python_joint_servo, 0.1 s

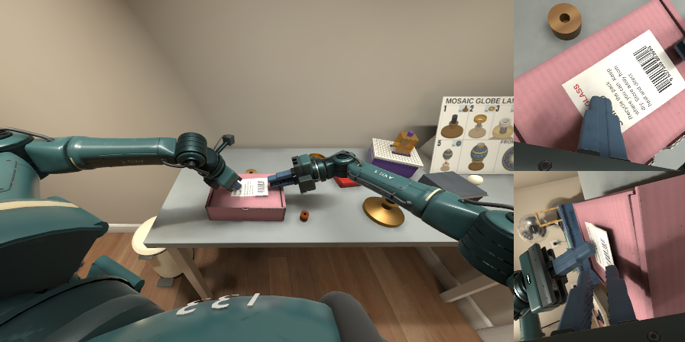R joints 77 6 -94 55 -23 62 -3, 479 146 100, -37 87 -33, 13 -31 -94, 15. L joints 83 75 -91 130 -116 60 39, 433 249 84, 47 -19 -86, -38 -93 0, 0. Torso joints 310. Base. Head 24 40. Camera 106 34 467, 70 31 -64, 41 -91 0
right.servo_j([1.344, 0.112, -1.645, 0.952, -0.402, 1.076, -0.058])
right.gripper.move(0.015)
left.servo_j([1.443, 1.308, -1.591, 2.268, -2.020, 1.046, 0.681])
left.gripper.move(0.000)
torso.move(0.310)
base.move(0.000, 0.000, 0.000)
head.move(0.418, 0.700)

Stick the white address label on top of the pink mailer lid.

right.servo_j([1.376, 0.163, -1.633, 0.971, -0.396, 1.120, -0.043])
left.servo_j([1.463, 1.309, -1.572, 2.273, -1.981, 1.075, 0.670])
